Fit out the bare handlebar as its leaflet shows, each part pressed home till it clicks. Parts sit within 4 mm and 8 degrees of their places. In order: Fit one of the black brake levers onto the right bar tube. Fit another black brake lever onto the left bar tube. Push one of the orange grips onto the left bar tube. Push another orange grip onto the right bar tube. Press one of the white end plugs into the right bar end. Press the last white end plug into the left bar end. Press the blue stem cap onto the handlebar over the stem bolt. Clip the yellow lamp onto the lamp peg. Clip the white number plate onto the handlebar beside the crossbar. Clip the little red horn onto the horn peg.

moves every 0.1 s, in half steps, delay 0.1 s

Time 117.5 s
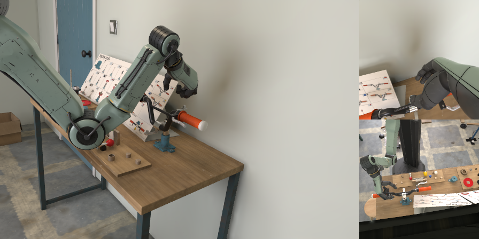C519 R496556498472573562596520521046t520523649i531589650m508588650r487549580e435580437

R405498558489490479500
R405502554488488481500
R404508551489488483500
R402512550489488483500
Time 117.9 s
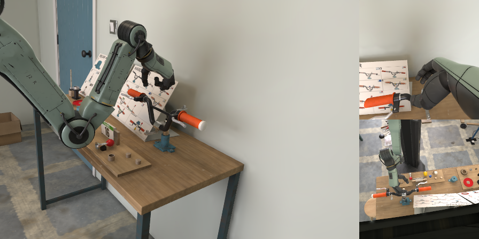C519 R475556510481583552596505527046t520523649i531589650m508588650r487549580e423585446

R401516548489486485500
R400522543488486487500
R401526540487488489500
R402530538485488490500
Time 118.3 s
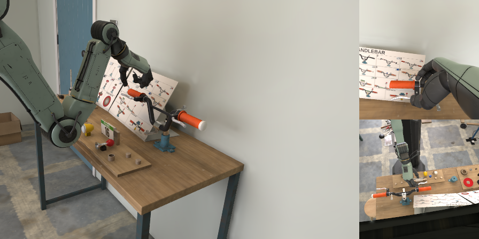C519 R453560521487589543593496536046t520523649i531589650m508588650r487549580e408589452

R403538536484488492500
R404542534484488492500
R407546531482488491500
R408550527481490493500
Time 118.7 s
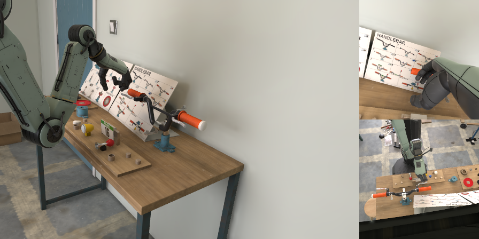C519 R434567527491594533590494543046t520523649i531589650m508588650r487549580e394592454

R409554525481492495500
R412556524479492494500
R412562522479494494500
R413564520481498495500
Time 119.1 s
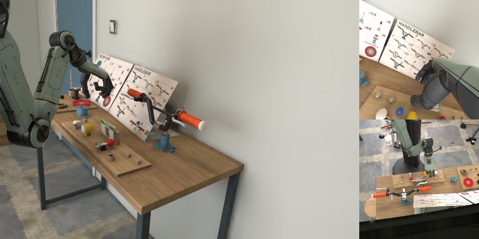C519 R412581533496599515586496551046t520523649i531589650m508588650r487549580e383593452

R416566517481500495500
R424566514482500495500
R453560510490500498500
R483550504
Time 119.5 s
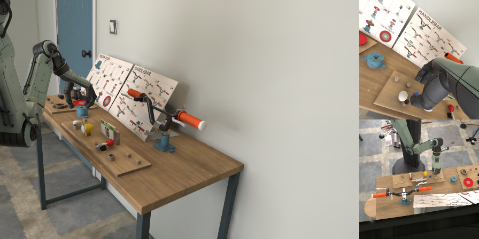C519 R395594536500600502586499552046t520523649i531589650m508588650r487549580e375594451

R498532499
R501514498
R500504500500500500500
hold
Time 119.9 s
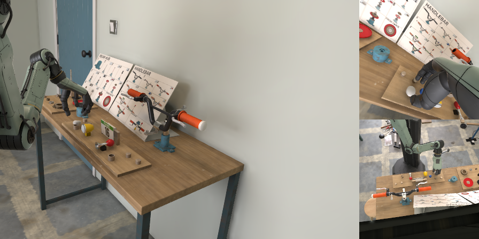C519 R391603537501600499586500552046t520523649i531589650m508588650r487549580e375595448

hold
hold
R502516501
R503532503
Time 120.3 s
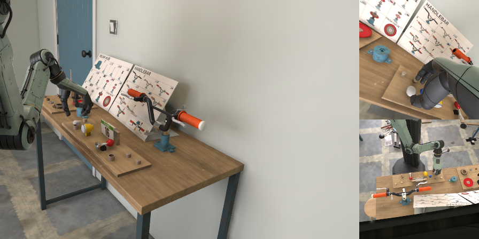C519 R391603537501600499586500552046t520523649i531589650m508588650r487549580e375595448

R501538503
R500534500502502501500
R500528500
R500520500
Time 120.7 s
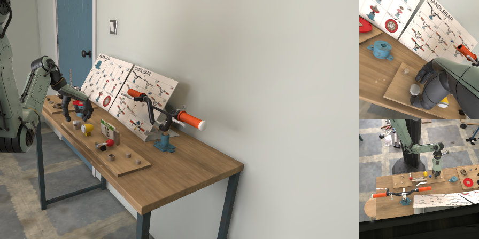C519 R391611538501600499586500551046t520523649i531589650m508588650r487549580e375596445

R501512498
R500506500
hold
hold
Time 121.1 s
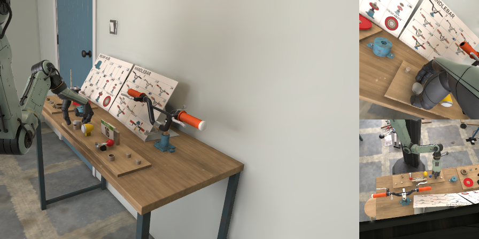C519 R391614538501600499586500551046t520523649i531589650m508588650r487549580e375596443

hold
Rt500503500i500495500m500496500
Rt500505500i500494500m500495500
Ri500494500m500495500
Rt500504500i500494500m500494500
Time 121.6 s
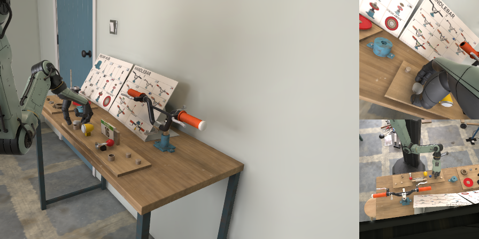C519 R391614538501600499586500551038t520527649i531584650m508584650r487549580e375596443

Rt500504500i500494500m500495500
Rt500504500i500493500m500494500
Rt500504500i500493500m500494500
Rt499500500i500498500m500499500
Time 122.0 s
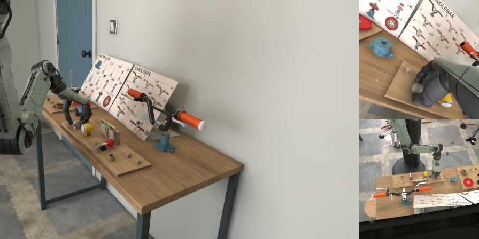C519 R391614538501600499586500551029t520530649i531577651m508578650r487549580e375596443

Rt501513497i499494497m500495497r500500499
Rt502525493i498489496m499490495r500500496
Rt504534488i498484494m499485493
Rt503532489m499486494r500500496
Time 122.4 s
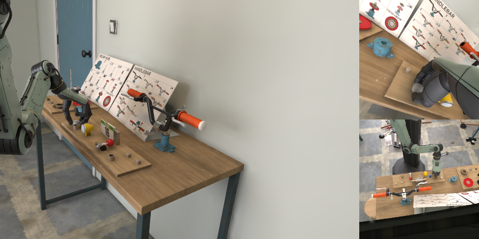C519 R391614538501600499586500551025t520532648i531575650m508577649r487549577e375596443

R500492500t503532489i497483494m499485494r500500497
R500478500r500500497
R500468500r500501497
R500466500
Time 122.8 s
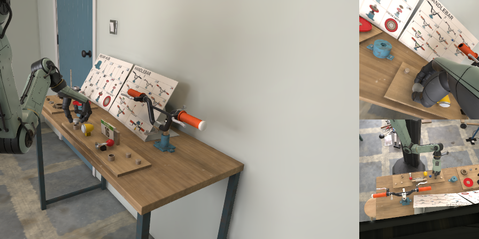C519 R391611538501600500586500551024t520533648i530575650m507577649r487549573e375596444

R502468501m500485494r500501497
R500476500
R500484500r500501497
R500492500
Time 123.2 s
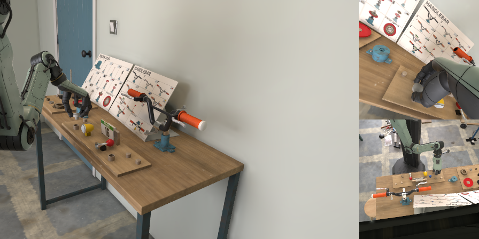C519 R391605538501600500586500551024t520533648i530575650m507577649r487550570e375595447

hold
Rr500501499
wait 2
R521490517487492484500
R544480536473486470500
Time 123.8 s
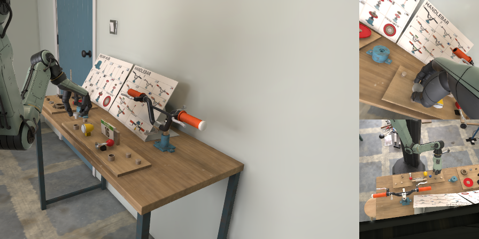C519 R392604538502600498586499552024t520533648i530575650m508577649r487552567e375595448

R550476543465486468500
R551476541463486467500
R548474537463488469500
R546474537462490471500
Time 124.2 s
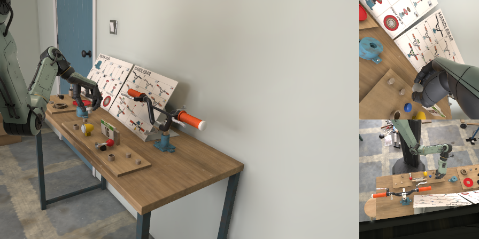C519 R405598546528592473579494562024t520533648i530575650m508577649r487552567e374589463

R546474537459492472500
R547474535459494474500
R546474530459496474500
R547472529459496474500
